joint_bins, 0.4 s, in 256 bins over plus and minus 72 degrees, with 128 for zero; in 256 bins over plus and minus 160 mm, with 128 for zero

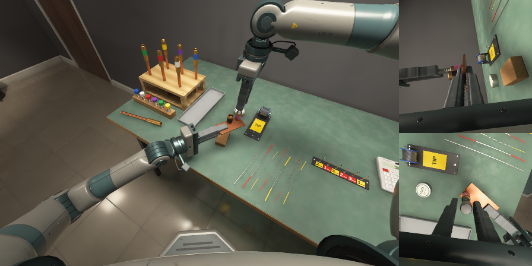R joints 103 40 -95 110 -79 89 -167, 562 -184 197, 0 2 -100, -83 56 1, 34. L joints 29 28 -59 120 -145 18 -83, 519 -120 114, 39 -92 -1, -1 1 -100, 6. Torso joints 640. Camera 131 -5 579, 62 -4 -78, -6 -100 0

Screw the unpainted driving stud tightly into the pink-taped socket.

128 128 128 128 129 128 133 9 128 128 128 128 128 128 128 0 128
